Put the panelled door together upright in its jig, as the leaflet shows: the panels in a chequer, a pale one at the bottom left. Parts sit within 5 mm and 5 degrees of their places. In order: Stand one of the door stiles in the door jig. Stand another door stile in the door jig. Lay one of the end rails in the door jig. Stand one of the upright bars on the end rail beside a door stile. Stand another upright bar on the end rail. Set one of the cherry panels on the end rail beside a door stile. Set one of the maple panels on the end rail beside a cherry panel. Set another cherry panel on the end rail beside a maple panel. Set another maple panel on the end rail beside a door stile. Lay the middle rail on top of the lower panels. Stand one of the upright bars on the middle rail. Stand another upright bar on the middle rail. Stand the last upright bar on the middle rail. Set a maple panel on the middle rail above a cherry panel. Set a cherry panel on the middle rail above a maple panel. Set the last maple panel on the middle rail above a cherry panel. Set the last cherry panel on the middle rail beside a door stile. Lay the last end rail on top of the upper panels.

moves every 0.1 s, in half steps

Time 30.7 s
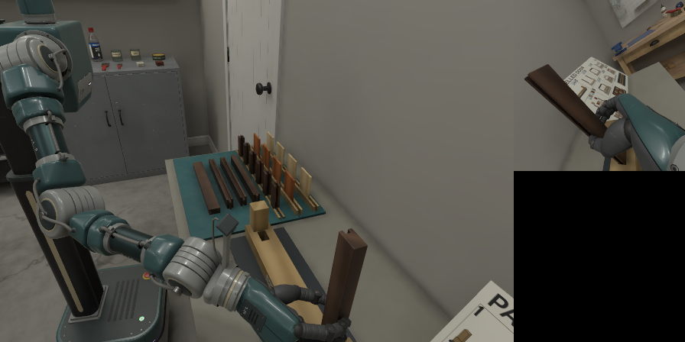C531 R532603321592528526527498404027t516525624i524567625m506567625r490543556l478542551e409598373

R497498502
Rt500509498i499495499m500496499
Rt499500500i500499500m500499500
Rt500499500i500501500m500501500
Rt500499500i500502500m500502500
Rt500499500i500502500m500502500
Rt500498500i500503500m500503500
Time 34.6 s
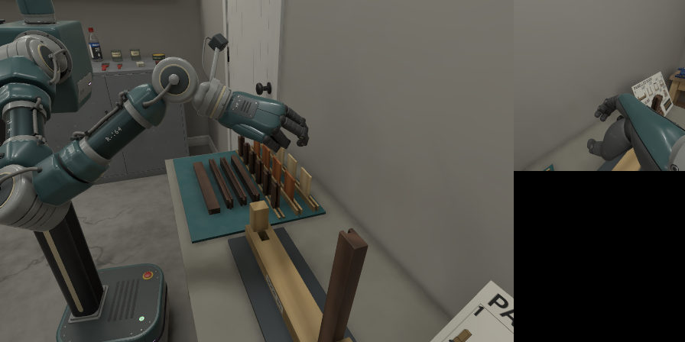C531 R516560387551573545580479443042t515519624i524576625m507575625r490540566l478539559e406577354

R464498614478470510500
R457508611478470510500
R453516609480470509500
R450524607481470508500
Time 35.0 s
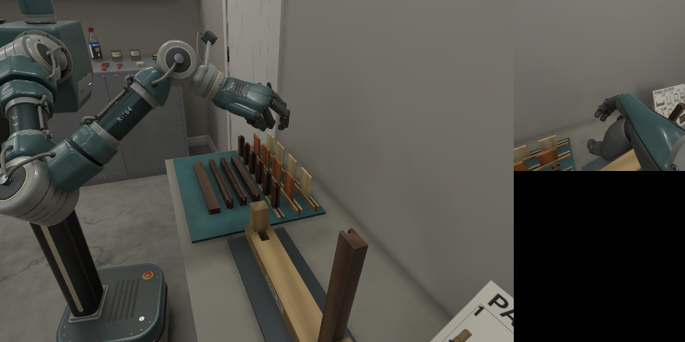C531 R507563409537583542591478464042t515519624i524576625m507575625r490540566l478539559e411574355

R447534604481472508500
R446542598481472508500
R441550591483472507500
R438556586483472504500
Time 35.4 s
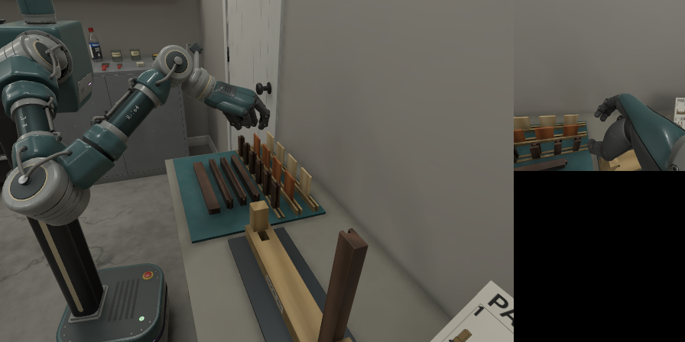C531 R496572428526589537597479485042t515519624i524576625m507575625r490540566l478539559e414576358

R437562582483474504500
R438566579485476503500
R438572572487476502500
R437578567487476502500
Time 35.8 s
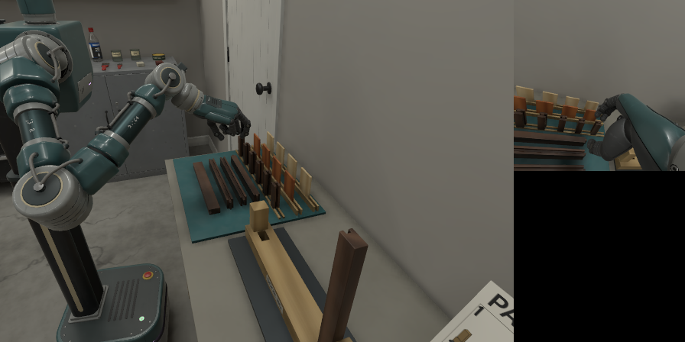C531 R483586442519593531598479504042t515519624i524576625m507576625r490540566l478539559e413582361

R437582560488478503500e478526507
R437586557489478502500
R438590552490480500500
R437592550490480500500
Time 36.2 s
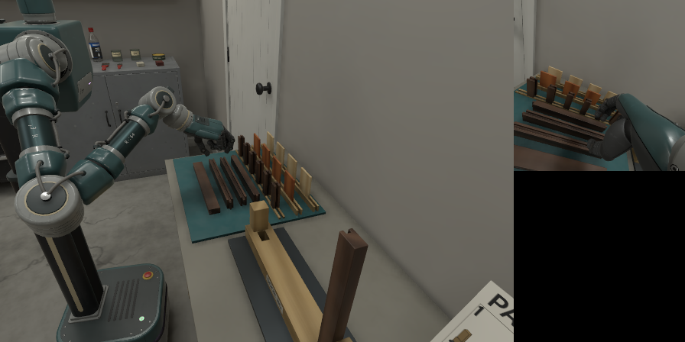C531 R471604453514595527596481519042t515519624i524576625m507576625r490540566l478539559e408588363

R439592549490480500500
R442590547490480500500
R454586536493486500500
R468578524496490501500
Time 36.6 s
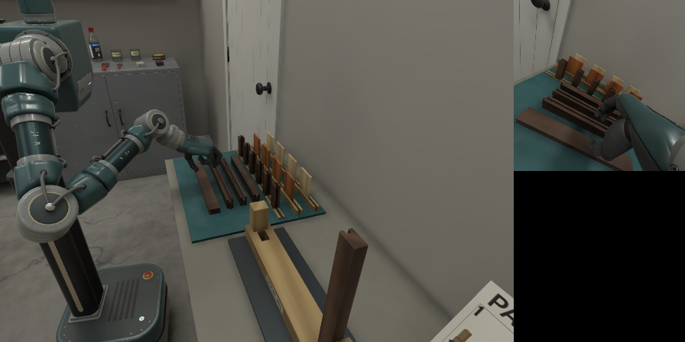C531 R461619460511597523593482531042t515519624i524576625m507576625r490540566l478539559e401596367

R482560512
R492540506
R497520502
hold
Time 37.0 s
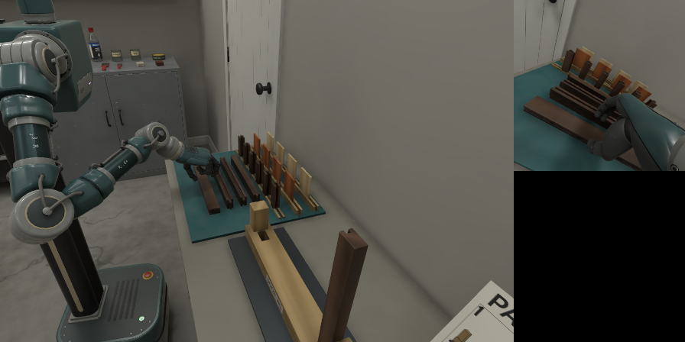C531 R459629462510597522593482533042t515519624i524576625m507575625r490540566l478539559e397598368

hold
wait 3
R499500498
hold
hold
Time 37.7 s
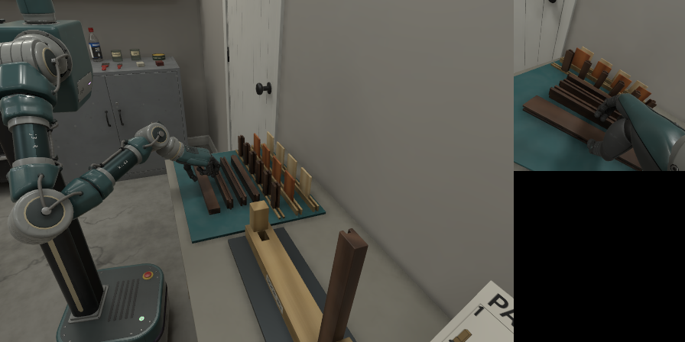C531 R459629461510597523593482533042t515519624i524576625m507575625r490540566l478539559e397598367

hold
R497510502
R497524502e498500497
R497534502
R498536501497500499500
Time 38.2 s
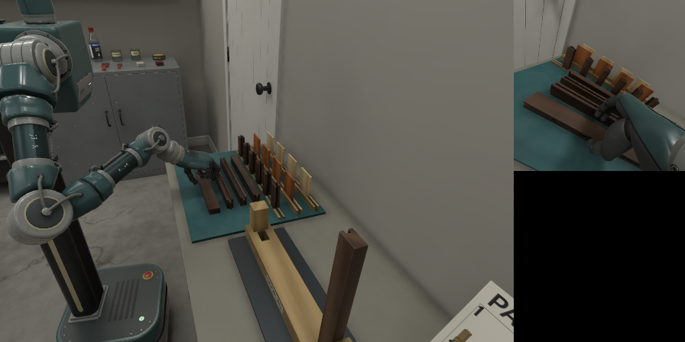C531 R459633461510597522593482533042t515519624i524576625m507576625r490540566l478539559e396599367

R493526500498500501500
R487520499497500507500
R487516499497500509500
R489504498497500509500
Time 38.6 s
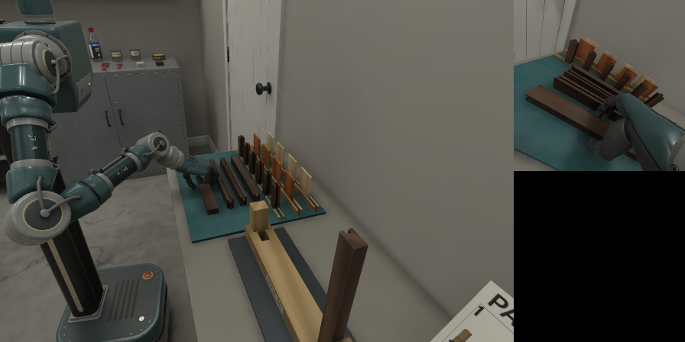C531 R458637461508597521593485533042t515519624i524576625m507576625r490540566l478539559e395599367

R489500498497500509500
R492500498496500508500
R494500502497500507500
R496500501497500507500
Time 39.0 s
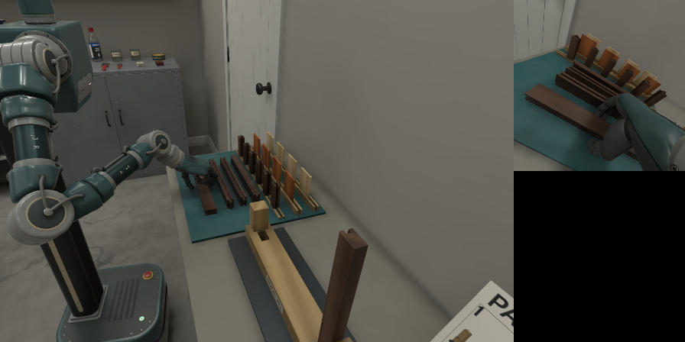C531 R456637460503598519594490533042t515519624i524576625m507576625r490540566l478539559e397599368

R497500502498500508500
R499500503497500507500
R502500503497500507500
R502500503497500507500
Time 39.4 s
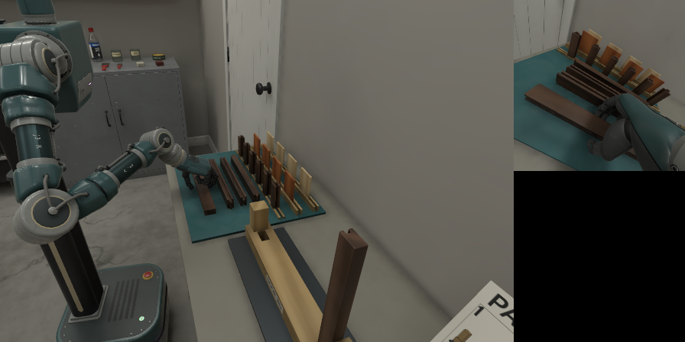C531 R456637460498598517594496533042t515519624i524576625m507576625r490540566l478539559e399599369

R501500502
R501498502498500504500
hold
R499498503
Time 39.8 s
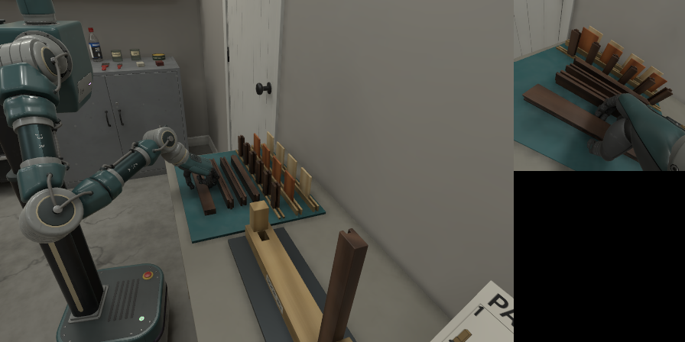C531 R457637460495599516594500533042t515519624i524576625m507576625r490540566l478539559e401599369

hold
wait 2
Rt500505500i500495500m500495500
hold
Ri500495500m500495500
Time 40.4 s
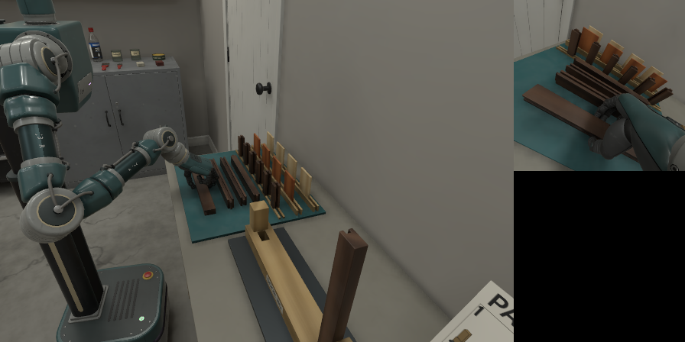C531 R457637461495599516594500533035t515522624i524572625m507572626r490540566l478539559e401599369

Rt500503500i500495500m500494500
Rt500503500i500495500m500494500
Rt500499500i500499500m500499500
Rt500508498i500498499m500497498r500500499
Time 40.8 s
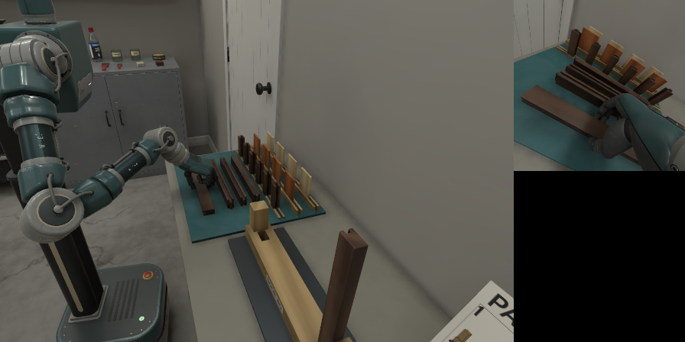C531 R457637461495599516594500533032t515522624i524569626m507568626r490540566l478539559e401599369

Rt501516496i499495498m499494497r500500497l501501498
Rt502521495i499491498m499491497
Ri499491498m499491497r500500497l501501497
R498492501i499490498m500490497r500500497
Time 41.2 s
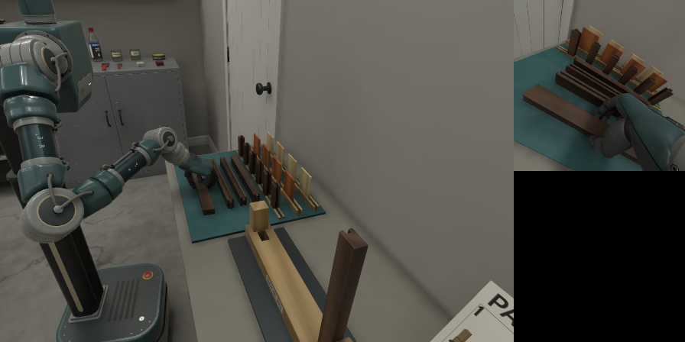C531 R457637461495599516594500533027t515526624i524568625m506568625r490540563l479540556e401599369

R498480501r500500497l500500498
R500460500500498500500m500490496r500500497l500500498
R502438499
R508420490496494501500r500501497l500501498
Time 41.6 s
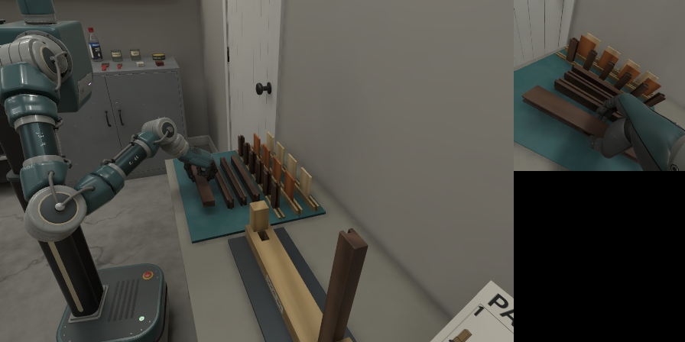C531 R457628460494599516594500534027t515526624i524568625m507568625r490540559l479540554e403597369

R517408479489486502500
R525400466482476502500t501518495l500501498
R533396456479472505500r499501498l500501498
R535396452479468505500
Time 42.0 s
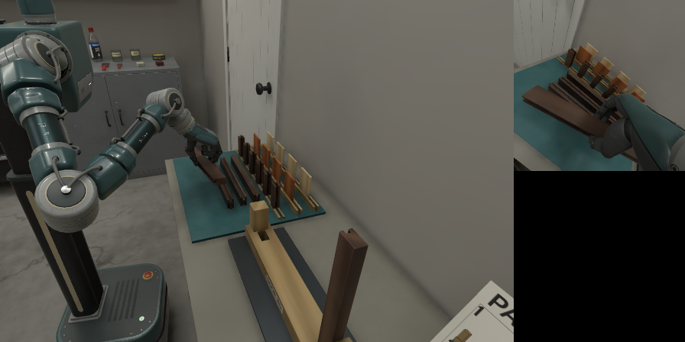C531 R463609452491600502587507548027t515526624i524568625m507568625r490542557l478541551e415587366

R536398449479466505500
R536400446481464504500r500502499
R538402445482464502500
R539408444485462503500
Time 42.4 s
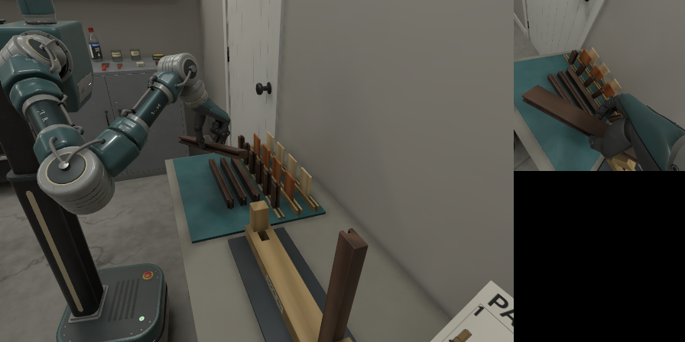C531 R469592442490599488575515565027t515526624i524568625m507568625r490543556l478542551e424574363

R541414443489460502500
R541422443493458500500
R541428443496458498500
R541438443499458496500
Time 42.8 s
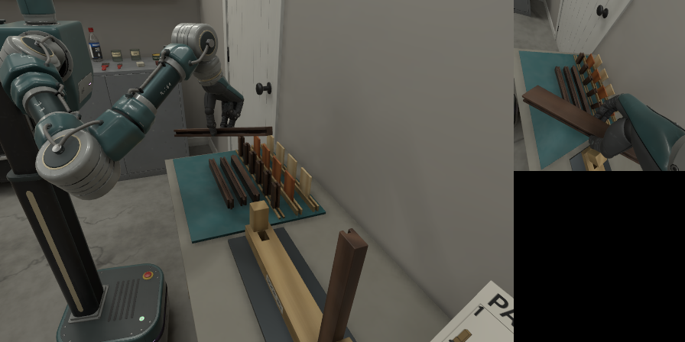C531 R480575428496598480551519584027t515526624i524568625m507568625r490543556l478542551e428565362

R542446445502458492500
R543456449505460489500
R542466452505460487500
R541476453509462484500
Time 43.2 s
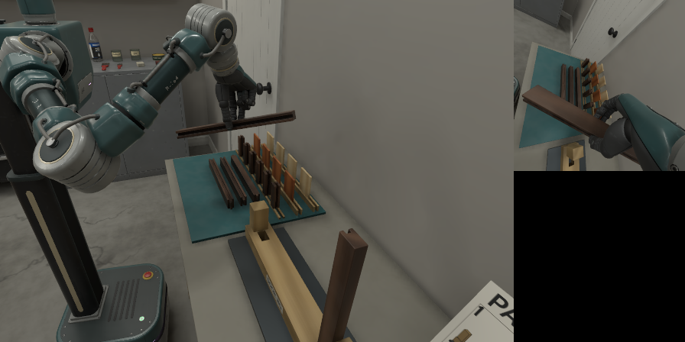C531 R488568419506598483529514595027t515526624i524568625m507568625r490543556l478542551e429561361

R539482454509464482500
R538490457511468478500
R538498460512470475500
R536506461512470475500
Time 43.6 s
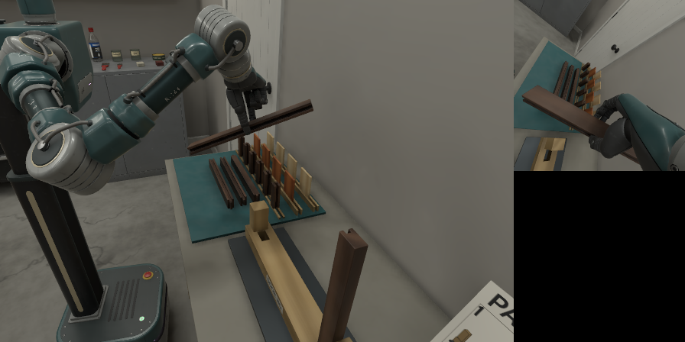C531 R499566409525597496506502600027t515526624i524568625m507568625r490543556l478542551e427561360

R535510462512472472500
R534516465513474469500
R531520464512478468500
R531524464512480468500
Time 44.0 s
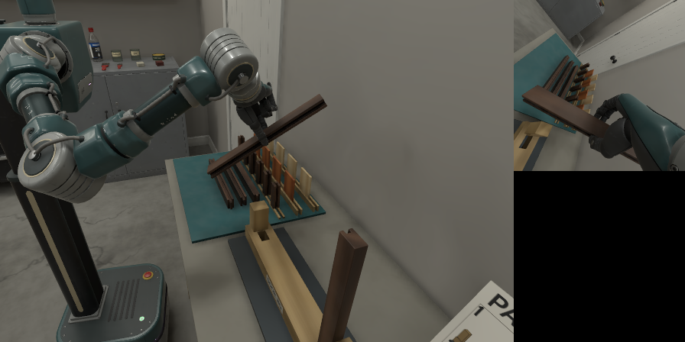C531 R507569402543589511488494599027t515526624i524568625m507568625r490543556l478542551e424564358

R528528464511482466500
R527534465510484464500
R525538466510486464500
R525540466511486463500
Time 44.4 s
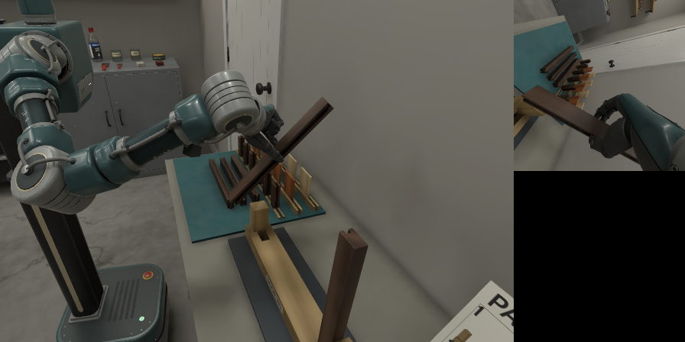C531 R513576395561575523475490596027t515526624i524568625m507568625r490543556l478542551e419570358

R524542467511486463500
R523546470508488463500
R521550478506488467500
R518550495506490474500
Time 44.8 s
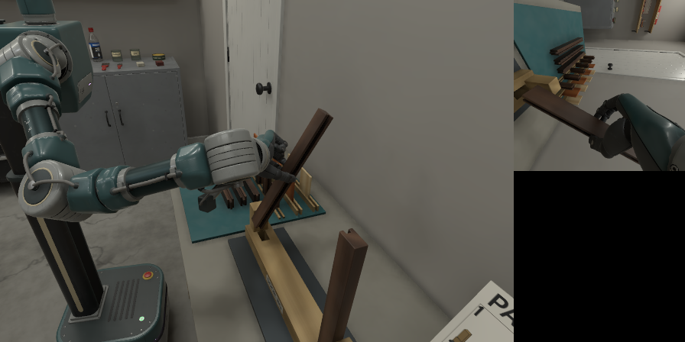C531 R519585390575557534465491593027t515526624i524568625m507568625r490543556l478542551e417578361

R510548515501494484500
R504540527500498493500e496520512
R499530527e496512508
R496520519
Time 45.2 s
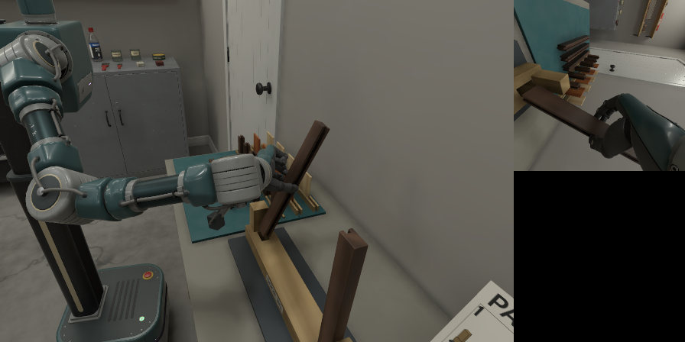C531 R521592394577553536463492592027t515526624i524568625m507568625r490543556l478542551e417582364

hold
R498500504
hold
hold
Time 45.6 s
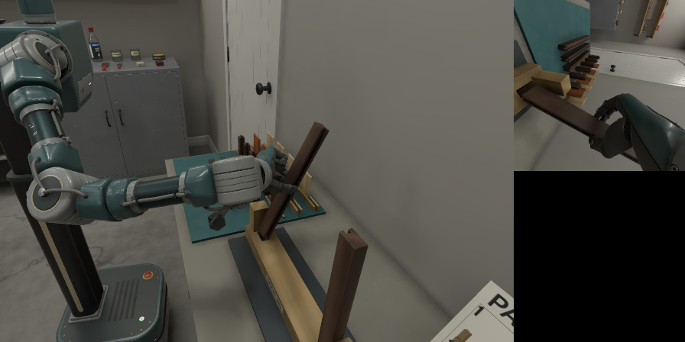C531 R521593395577553536463492592027t515526624i524568625m507568625r490543556l478542551e417583364

R497498502501498502500
R497496502501496502500
R498496504501494502500
R496494505501492502500
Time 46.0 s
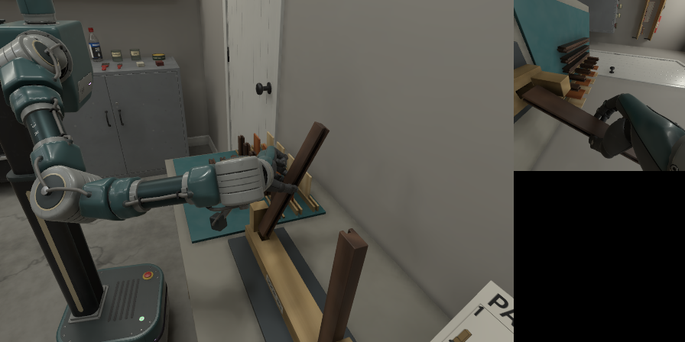C531 R521593395575554538461491591027t515526624i524568625m507568625r490543556l478542551e418582365

R496494505501492502500
R497496502501494502500
hold
R497498502
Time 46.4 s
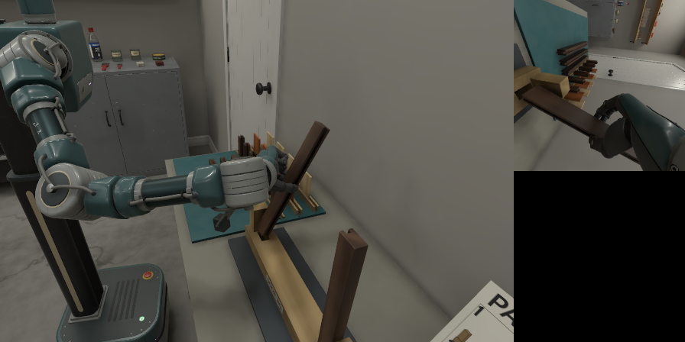C531 R521593395573554542457489590027t515526624i524568625m507568625r490543556l478542551e420581365

hold
hold
hold
R495504506
R491510511
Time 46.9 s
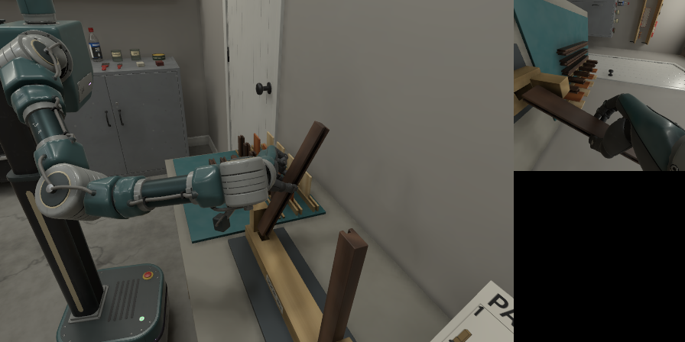C531 R520593396573554541457489590027t515526624i524568625m507568625r490543556l478542551e420582365

R488514511
R490512507
R493508505
R495506503
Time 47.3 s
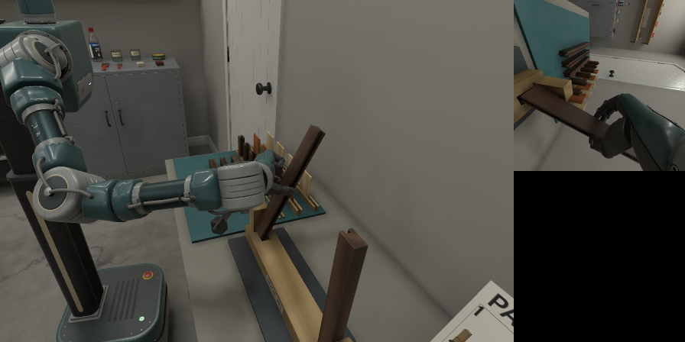C531 R519596397573554541457490590027t515526624i524568625m507568625r490543556l478542551e418583365

R501504504
R505504504
R509502506
R508502504
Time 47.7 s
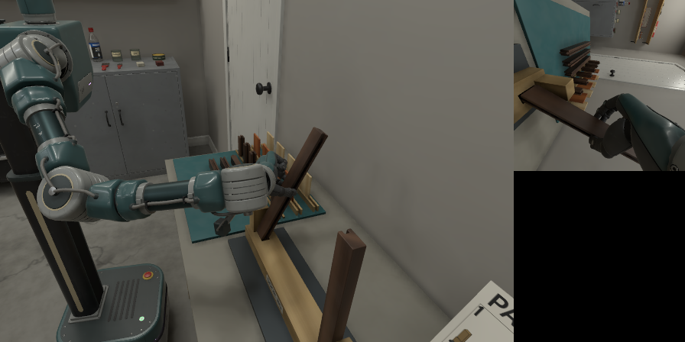C531 R521597398573554541457489590027t515526624i524568625m507568625r490543556l478542551e419584366

R506502505501500497500t500518495i499490497m499491497
R499502503501500494500
R488498501504500488500
R478494496505502482500
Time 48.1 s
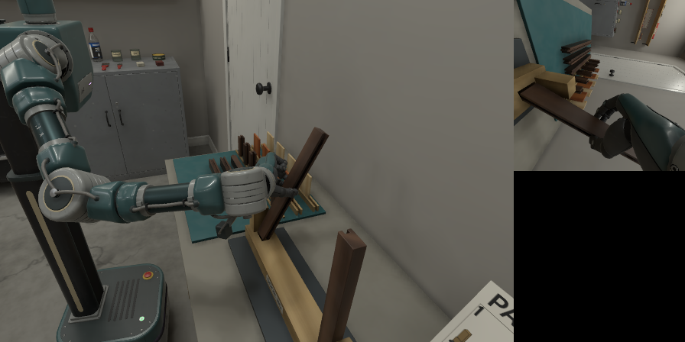C531 R521597398576550542456490589027t515526624i524568625m506568625r490543556l478542551e419585367

R467494494506502477500
R461496493506502474500
R459500494507502471500
R461504493505502472500
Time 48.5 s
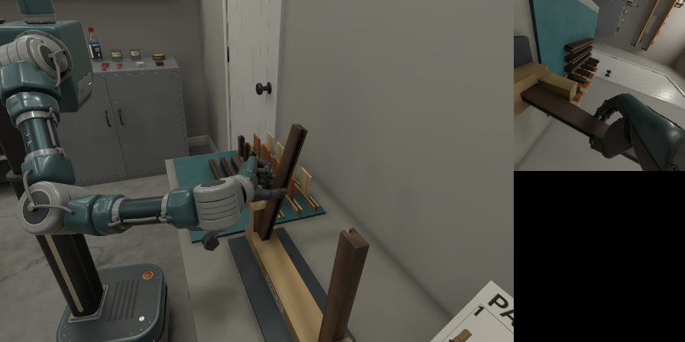C531 R514596396584533543457494590027t514526624i524568625m506568625r490543556l478542551e409591366

R464508493503502476500
R466514496502500482500e460522501
R474518498501502487500t502517495
R482514498499502491500
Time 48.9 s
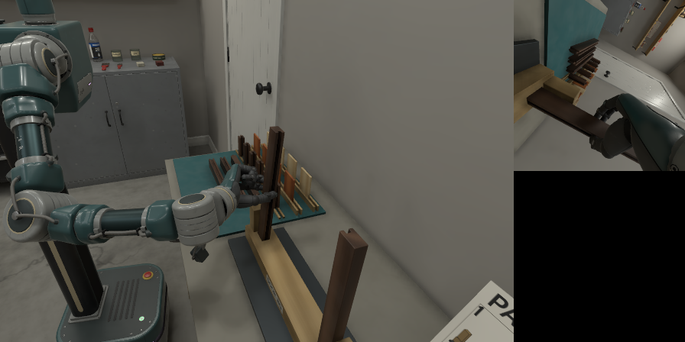C531 R508598394588522541458497591027t514526624i524568625m506568625r490543556l478542551e400596366

R491508501
hold
hold
hold
hold
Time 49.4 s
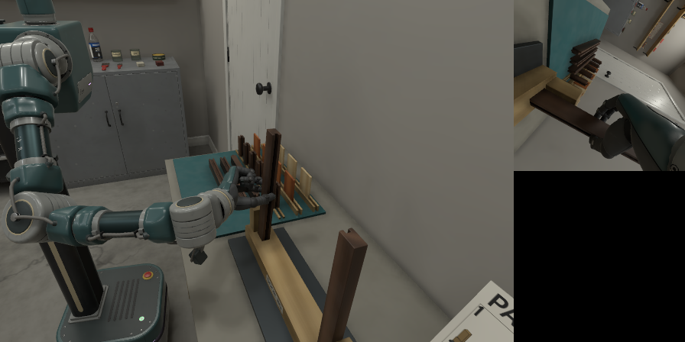C531 R508599394589521541458499591027t515526624i524568625m506568625r490543556l478542551e398597366

R493504500499502498500
R490512500499504496500
R486518500501504494500
R487518502500502493500
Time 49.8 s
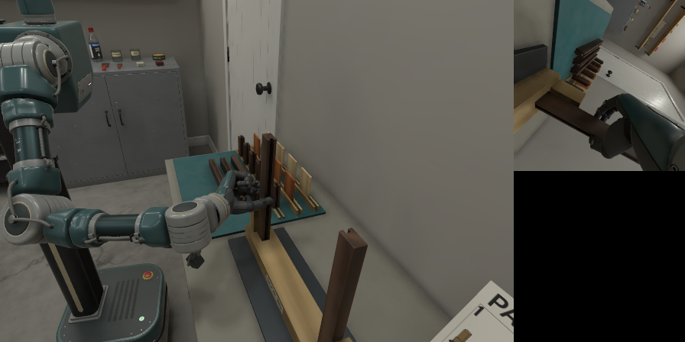C531 R506602394590519539460499592027t515526624i524568625m506568625r490543556l478542551e396599367

R491516501
R496510501
R497504502
hold
hold
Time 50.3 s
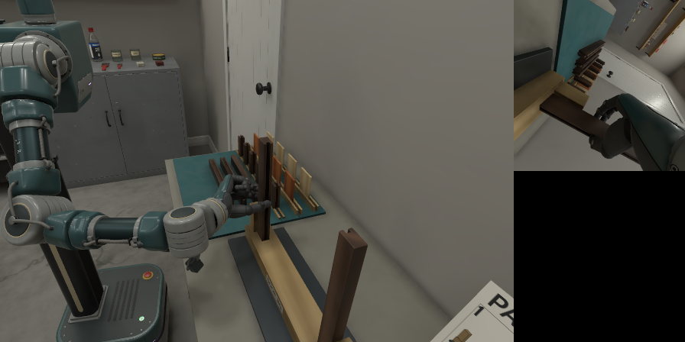C531 R506604394590517539460500592027t515526624i524568625m506568625r490543556l478542551e395600369

hold
R498500501t501509498i499495499m500495499
Rt501500500i501500500m500499500
Rt500499500i500501500m500501500
Rt500499500i500502500m500502500
Rt500499500i500502500m500502500
Rt500498500i500503500m500503500
Rt500491500i500508500m500508500r500498504l500499503
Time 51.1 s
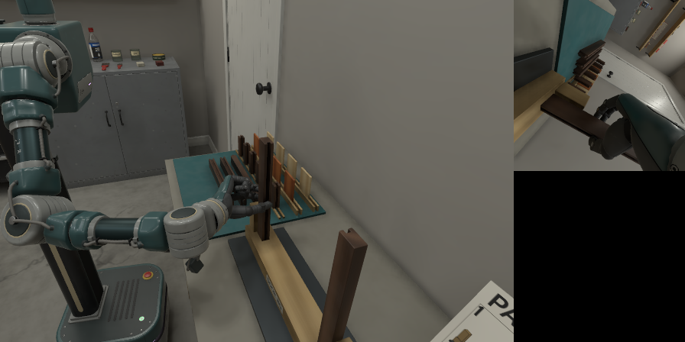C531 R506604394590518539460500592033t515523624i524571625m506571626r490543556l478542551e395600369

Rt500492501
Rr500498507l501498506
Rt500498500r500500504
Rr500500504l500500503
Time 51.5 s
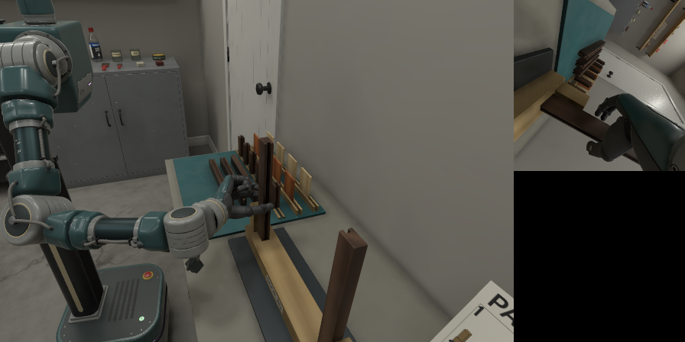C531 R506604394590518539460500592048t515515625i524578625m506578626r490541562l479539557e395600369

Rl500500502
R493496500r500500502
R484494499
R472490495r500499501l501500501
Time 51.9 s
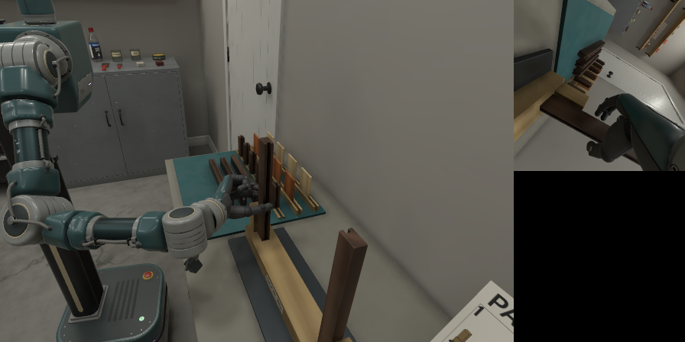C531 R505604393590518539460500592048t515515624i524578625m506578626r490541565l478539559e394600368

R459484489r500499501
R451482485
R448482484
R455484487e462494487
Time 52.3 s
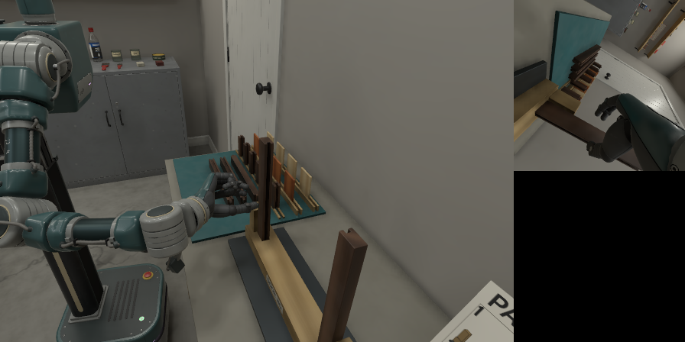C531 R496601390590518539460501592048t515515624i524578625m506578626r490540566l479539559e386600366

R467486491
R479490495
hold
hold
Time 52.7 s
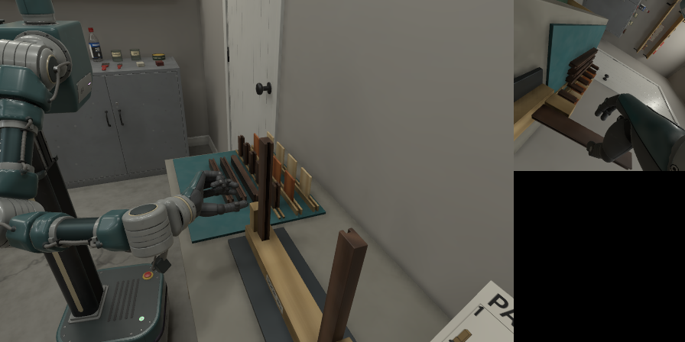C531 R492599389590518539460500592048t515515624i524578625m506578626r490540566l479539559e382600365

hold
R496494508499500506500t500506500i500495500m500494499
R493486514498500511500t500510500
R492472527497502521500t500505500i500495500m500495500
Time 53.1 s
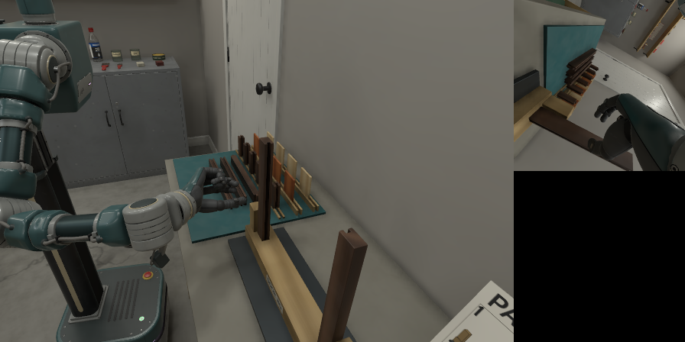C531 R491598390590521539460499592039t515520624i524575625m506574625r490540566l479539559e382599364

R490462538496502529500t500503500i500495500m500496500
R488452550495502535500t500499500i500499500m500501500
R486448553495502539500t501505499i499497499m500498499e515438451
R487446555495504542500t500501500i500497500m500498500
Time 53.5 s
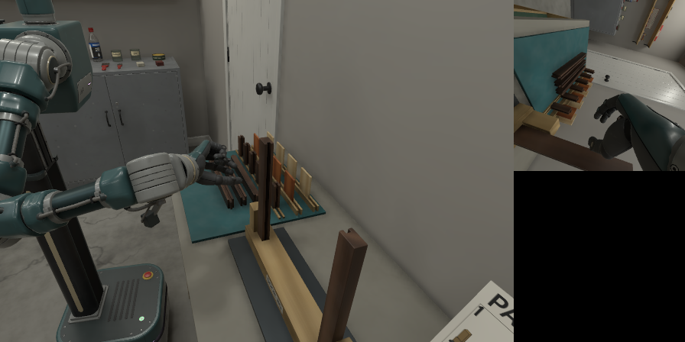C531 R489589400581546536463492593032t515524624i524570625m506571625r490540566l479539559e383590356

R487448555495504542500t500502500i500498500m500499500
R487450555494506541500t501509498i500495499m500496499r500500498l500500498
R486452553494508541500t500500501i500499500m501500500r500500501l500499500
R484456552493510539500t500506499i499497499m500497499r500500499l500500499
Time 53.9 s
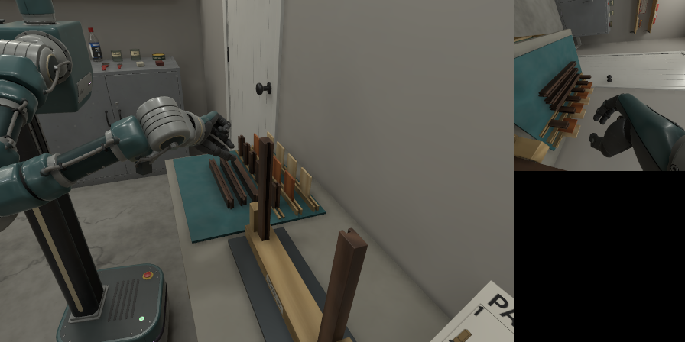C531 R486581410566569530470488595025t515527624i524567625m506569624r490540565l479539559e390574347

R483460550493512539500t499496501i500502501m500500501r500500501l500500501
R483466546490516536500e535398476
R484472540490516531500e530412484
R484478537491518530500e538462503
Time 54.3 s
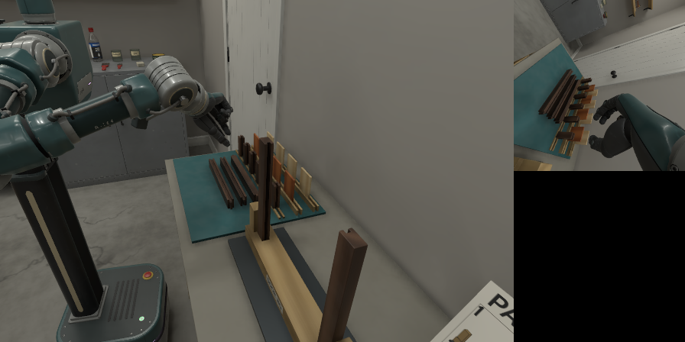C531 R483576417552583519482489598028t515526624i524568626m506568625r490540566l479539559e398554343

R485480542490522531500e551510518
R486482546490526531500
R484484547489528530500
R483490546491530526500
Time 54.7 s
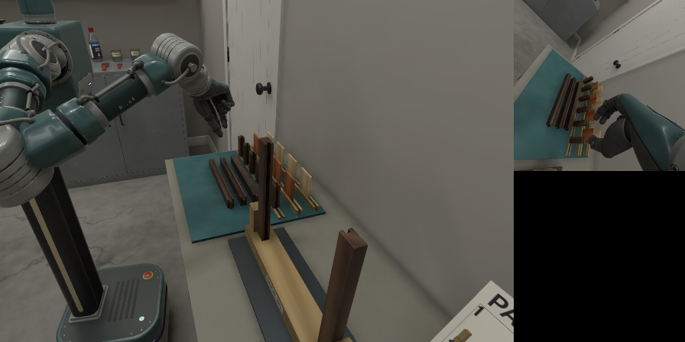C531 R479573425535593505500495600028t515525624i524568626m506568625r490540566l479539559e409557347

R484496545490532524500
R486504543490534521500
R486508543492536517500
R486514543495538513500
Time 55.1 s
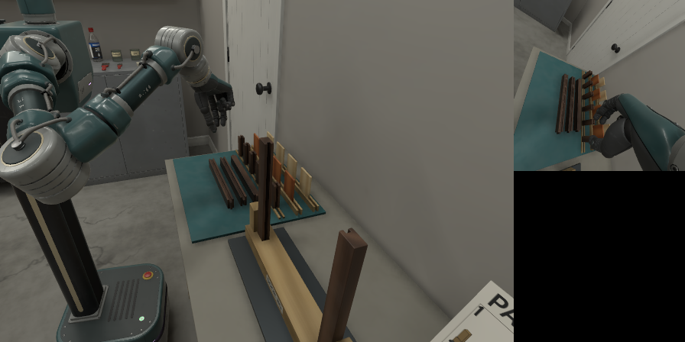C531 R476574432521598492523503597028t515525624i524568626m506568625r490540566l479539559e419561354

R486520543495540511500
R489528544497540509500
R492534544499540506500
R492540544503538501500
